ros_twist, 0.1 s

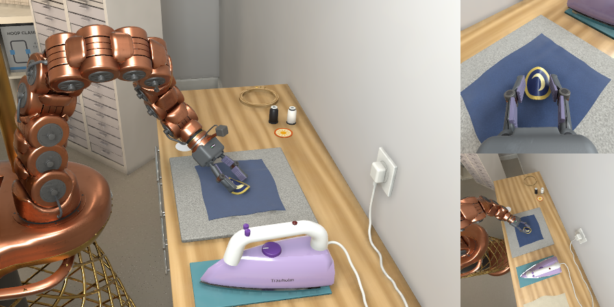R 535 -1 35, 61 -53 -59, -65 -76 0, 46. Camera 335 -1083 838, 14 83 -55, 99 -16 1

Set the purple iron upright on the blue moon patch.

twist: {linear: {x: -0.003, y: -0.019, z: 0.119}, angular: {x: 0.00, y: 0.00, z: 0.00}}
gripper: {position: 0.046}
